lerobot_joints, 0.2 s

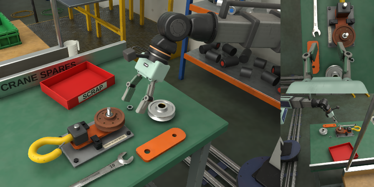R joints 25 97 82 82 15 -67 153, 737 -264 132, 55 0 -83, 0 -100 0, 54. Torso joints 603. Base. Camera 1075 203 581, -49 -64 -59, -79 61 0
{"j1.pos": 25.1, "j2.pos": 97.2, "j3.pos": 82.4, "j4.pos": 82.4, "j5.pos": 14.7, "j6.pos": -66.9, "j7.pos": 152.7, "grip.pos": 56, "t1.pos": 603.2, "forward.pos": 0.0, "left.pos": 0.0, "turn_left.pos": 0.0}

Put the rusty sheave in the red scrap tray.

{"j1.pos": 28.1, "j2.pos": 96.5, "j3.pos": 108.3, "j4.pos": 108.3, "j5.pos": 16.5, "j6.pos": -66.3, "j7.pos": 149.9, "grip.pos": 56, "t1.pos": 603.2, "forward.pos": 0.0, "left.pos": -0.3, "turn_left.pos": 0.0}
